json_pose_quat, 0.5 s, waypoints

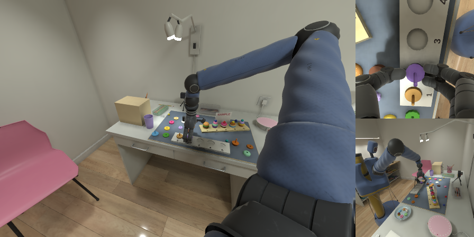R 553 -481 27, 0 0 -100, -57 82 0, 33, tips 0 -29 158, 15 26 160, -15 27 160. Base. Head -37 31. Camera 125 -61 535, 68 -52 -52, -60 -80 0
{"arm": {"position": [0.553, -0.481, 0.027], "rotation": [0.000, -0.299, 0.954, 0.001], "gripper": 0.033, "thumb": [0.000, -0.029, 0.158], "index": [0.015, 0.026, 0.160], "middle": [-0.015, 0.027, 0.160]}, "base": [0.000, 0.000, 0.000], "head": [-0.650, 0.540]}

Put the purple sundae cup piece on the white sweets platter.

{"arm": {"position": [0.553, -0.481, 0.028], "gripper": 0.039, "thumb": [0.000, -0.033, 0.158], "index": [0.015, 0.030, 0.160], "middle": [-0.015, 0.030, 0.160]}, "head": [-0.647, 0.542]}
